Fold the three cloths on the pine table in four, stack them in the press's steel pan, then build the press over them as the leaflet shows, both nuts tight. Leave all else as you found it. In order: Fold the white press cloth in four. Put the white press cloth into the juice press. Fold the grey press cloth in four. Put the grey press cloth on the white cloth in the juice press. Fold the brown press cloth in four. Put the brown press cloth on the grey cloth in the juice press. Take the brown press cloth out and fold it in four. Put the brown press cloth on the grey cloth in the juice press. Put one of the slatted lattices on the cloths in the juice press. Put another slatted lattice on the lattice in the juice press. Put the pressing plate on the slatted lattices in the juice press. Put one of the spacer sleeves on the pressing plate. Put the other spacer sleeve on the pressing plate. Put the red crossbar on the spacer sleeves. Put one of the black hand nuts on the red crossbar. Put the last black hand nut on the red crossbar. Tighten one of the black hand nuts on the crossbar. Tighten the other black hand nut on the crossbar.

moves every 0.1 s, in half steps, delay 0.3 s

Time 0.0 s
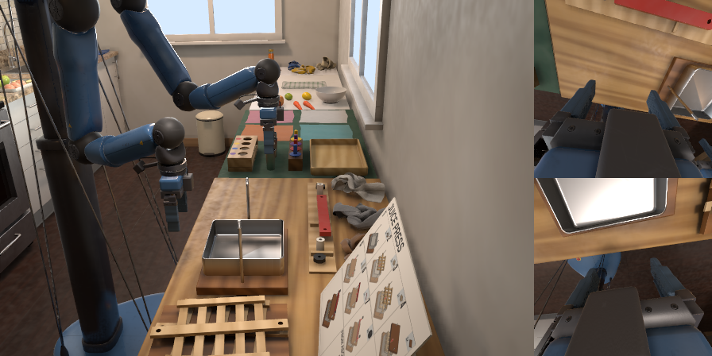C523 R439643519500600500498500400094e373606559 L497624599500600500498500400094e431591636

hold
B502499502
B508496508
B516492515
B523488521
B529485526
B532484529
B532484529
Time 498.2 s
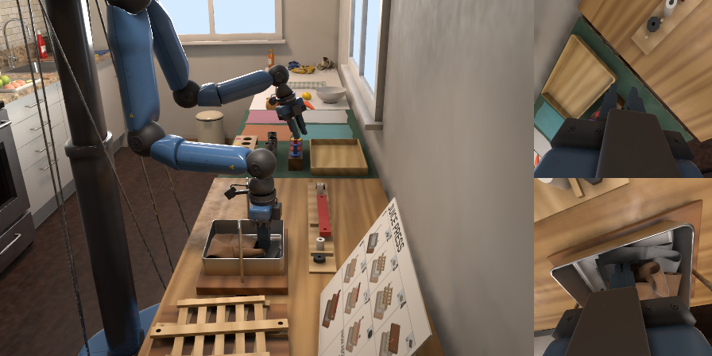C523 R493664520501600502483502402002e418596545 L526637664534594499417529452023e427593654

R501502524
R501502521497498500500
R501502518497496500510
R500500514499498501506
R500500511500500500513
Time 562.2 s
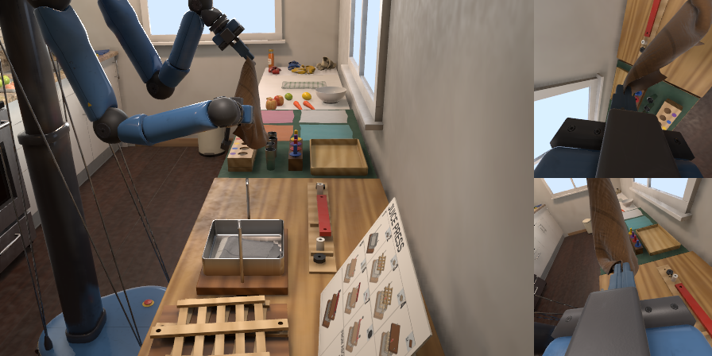C523 R480599598518531593598500481002e392591559 L485564642566575498425566501002e404586659

L500498500
hold
hold
hold
hold
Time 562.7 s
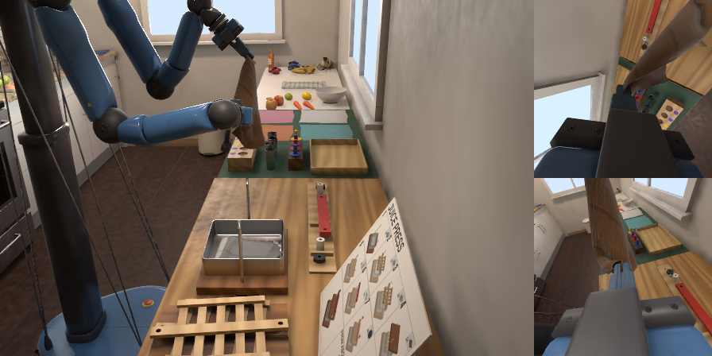C523 R480599598518531593598500481002e392591560 L485563642567575499425567502002e404586658

hold
hold
hold
hold
hold
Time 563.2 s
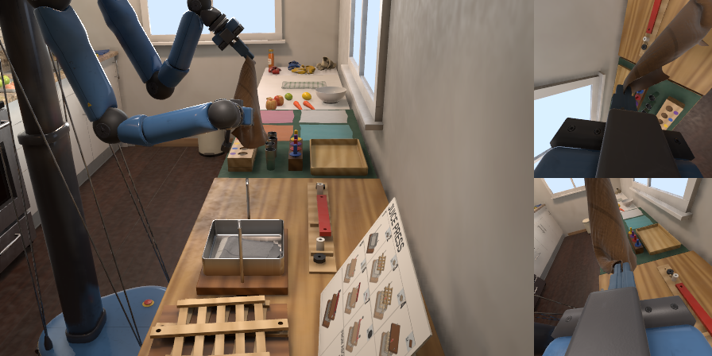C523 R480599598518531593598500481002e392591560 L485563642567575499425567502002e404586658

R499508496503500500513
R496518490503500500535
R495526486503500500500
R495532486503500500538
R495536486
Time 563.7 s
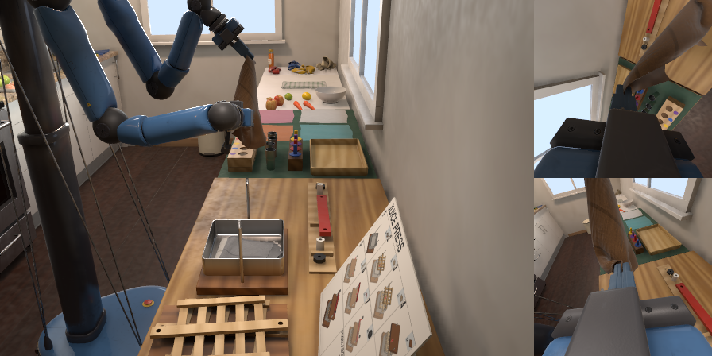C523 R480601597518530594598500481009e391592559 L485563642567575499425567502002e404586658

R495540486501500499519
R495542486503500497500
R495540486503500500508
R495538489
R496534490501500499504
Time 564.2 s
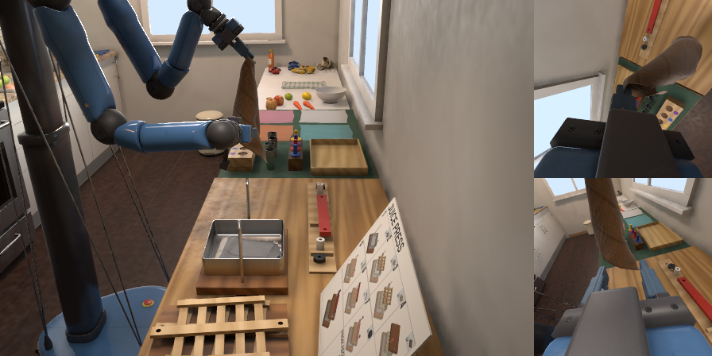C523 R478612593518527595598500481057e390592558 L485563642567575499425567502002e404586658

R497526494
R497518497
R499510499
hold
hold
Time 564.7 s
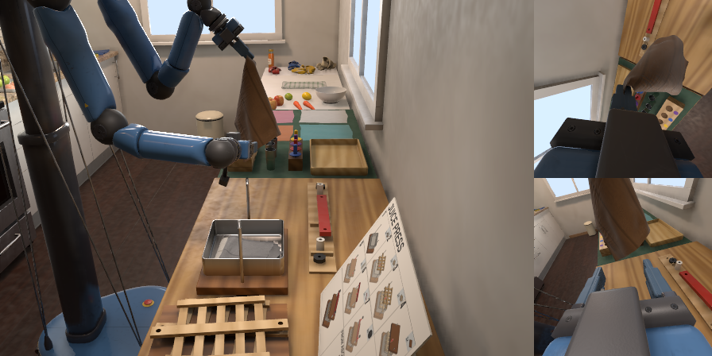C523 R477619591518525595598500481069e391591557 L485563642567575499425567502002e404586658

hold
hold
hold
hold
hold
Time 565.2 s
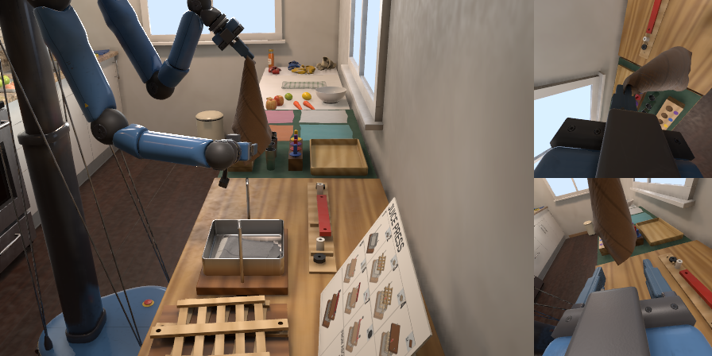C523 R477620590518526595598500481069e391591557 L485563642567575499425567502002e404586658

hold
hold
hold
hold
hold
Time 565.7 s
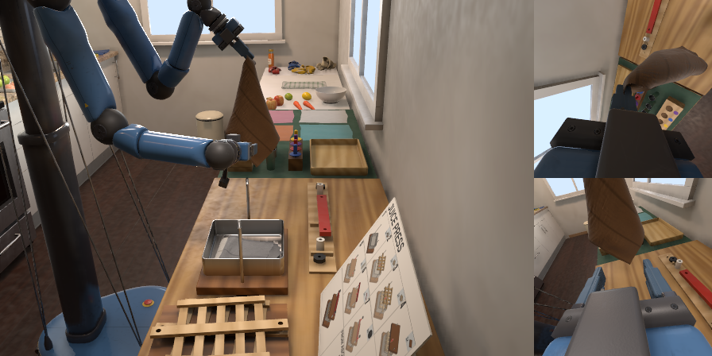C523 R477620590518526595598500481069e391591557 L485563642567575499425567502002e404586658

hold
hold
hold
hold
hold
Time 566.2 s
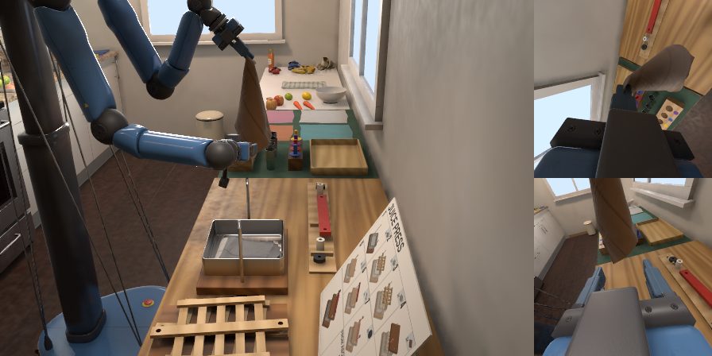C523 R477620590518526595598500481069e391591557 L485563642567575499425567502002e404586658

hold
hold
hold
hold
hold
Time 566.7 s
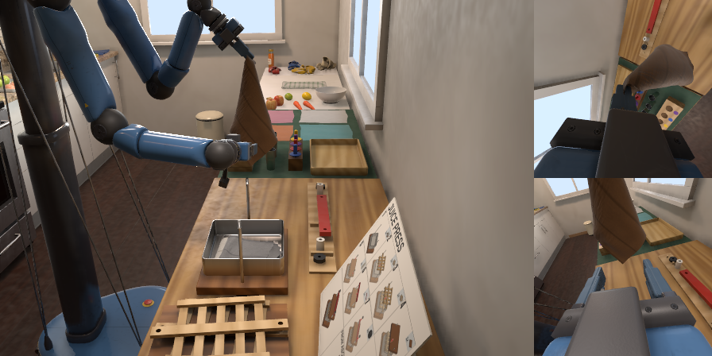C523 R477620590518526595598500481069e391591557 L485563642567575499425567502002e404586658

hold
hold
hold
hold
hold
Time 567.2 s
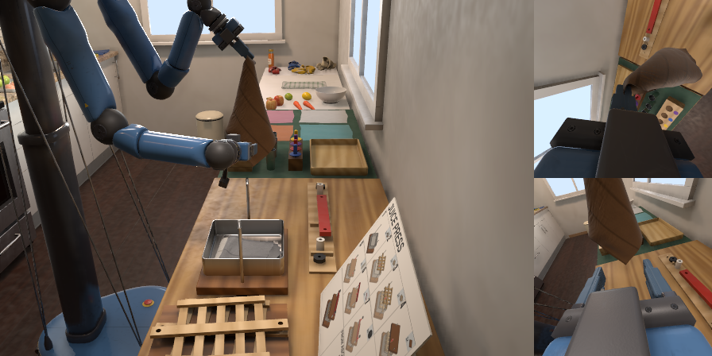C523 R477620590518526595598500481069e391591557 L485563642567575499425567502002e404586658

hold
hold
hold
hold
hold
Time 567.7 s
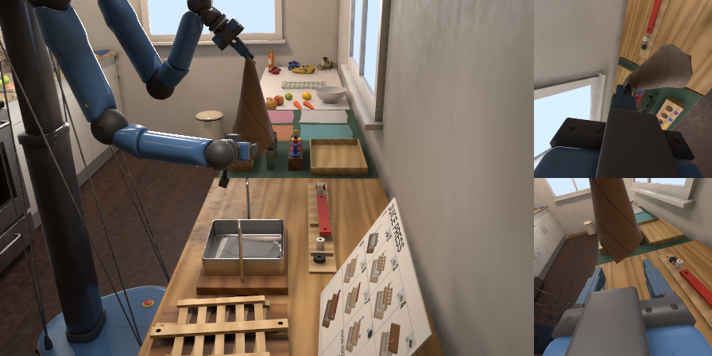C523 R477620590518526595598500481069e391591557 L485563642567575499425567502002e404586658

hold
hold
hold
hold
hold
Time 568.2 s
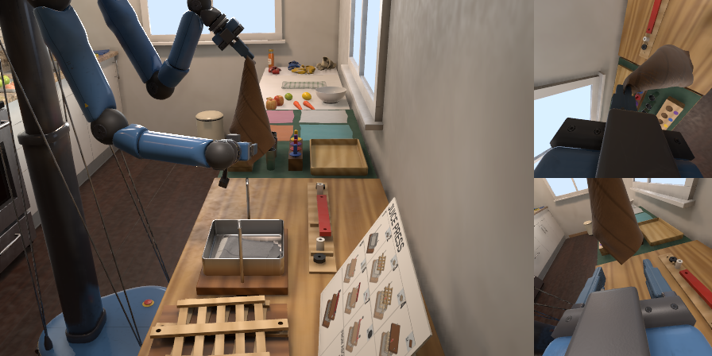C523 R477620590518526595598500481069e391591557 L485563642567575499425567502002e404586658

hold
hold
hold
hold
hold
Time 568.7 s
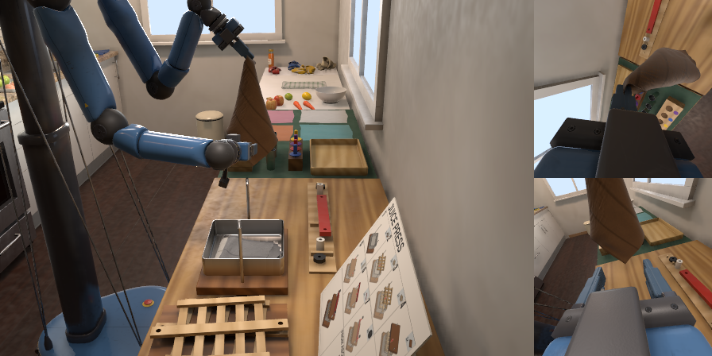C523 R477620590518526595598500481069e391591557 L485563642567575499425567502002e404586658

hold
hold
hold
hold
hold
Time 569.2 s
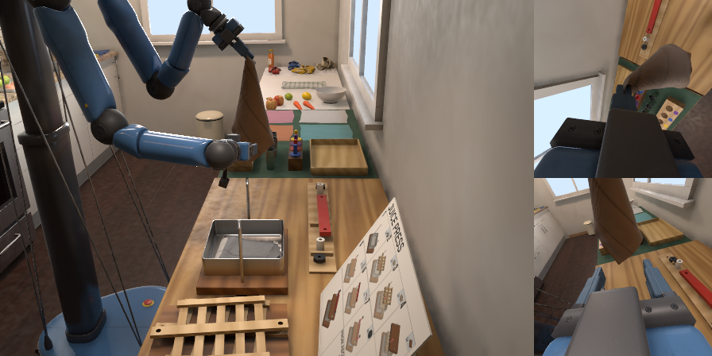C523 R477620590518526595598500481069e391591557 L485563642567575499425567502002e404586658

hold
hold
hold
hold
hold
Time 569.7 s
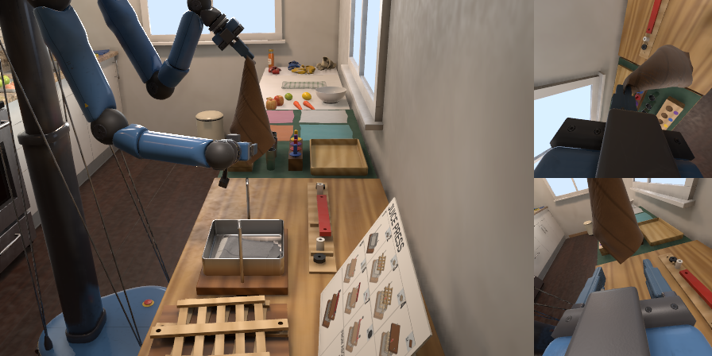C523 R477620590518526595598500481069e391591557 L485563642567575499425567502002e404586658

hold
hold
hold
hold
hold
